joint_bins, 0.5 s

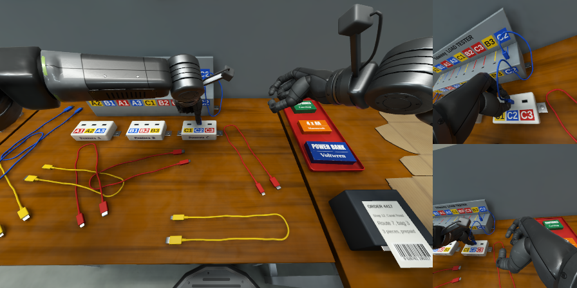R joints 113 62 -80 124 71 -56 99, 534 -126 191, 16 69 -70, 98 -22 0, 15, tips 17 25 107, 17 68 107, 7 43 74, -10 40 66, -22 39 59. L joints 124 22 -109 93 71 -73 99, 619 62 62, 2 -12 -99, -93 -36 3, 0, tips 12 -36 125, 18 -54 126, 6 -45 63, -10 -43 56, -22 -42 51. Torso joints 135. Base. Head 0 36. Camera 203 -1 421, 64 0 -77, 0 -100 0

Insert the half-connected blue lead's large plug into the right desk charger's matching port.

129 127 128 128 127 125 130 41 128 128 128 128 128 128 128 128 128 128 128 128 128 128 128 128 128 128 127 128 128 128 33 128 142 130 126 112 130 128 129 136 128 129 133 128 129 132 128 128 128 128 128 128
